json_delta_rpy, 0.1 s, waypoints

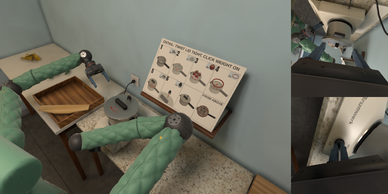R 484 118 838, 71 -3 -71, 57 61 54, 7. L 687 361 1039, -11 -81 -58, 99 -13 0, 85. Camera 173 -434 1716, 58 48 -66, 64 -76 1

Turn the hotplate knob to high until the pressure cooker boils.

{"right": {"position": {"x": 0.0, "y": -0.1, "z": 0.1}, "rotation": {"roll": -0.3, "pitch": 0.1, "yaw": 0.3}, "grip": 0.01}, "left": {"position": {"x": 0.3, "y": 0.1, "z": -0.3}, "rotation": {"roll": 0.4, "pitch": 0.0, "yaw": 0.5}}}
